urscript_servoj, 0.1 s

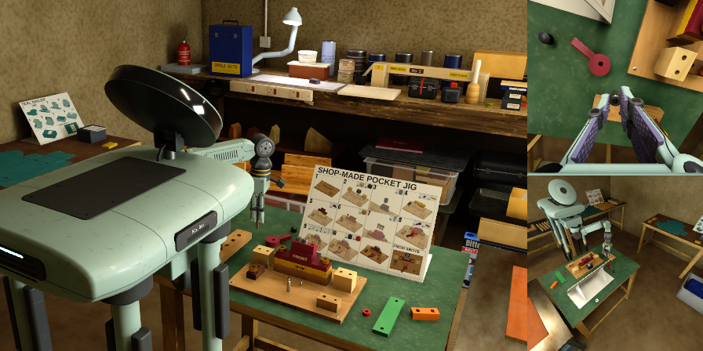R joints -63 107 79 101 69 99 33, 688 79 956, -6 0 -100, -96 -27 6, 16. Torso joints 618. Base. Camera -629 -658 1691, 82 45 -36, 49 -87 2
servoj([-1.0949, 1.8654, 1.3827, 1.7713, 1.2042, 1.7363, 0.5696])
rq_move(221)
set_torso([0.618])
set_base([0.000, 0.000, 0.0000])

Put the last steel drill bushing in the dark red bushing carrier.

servoj([-0.9745, 1.8974, 1.3851, 1.7314, 1.1430, 1.7561, 0.4698])
rq_move(254)
set_base([0.000, 0.000, -0.0002])
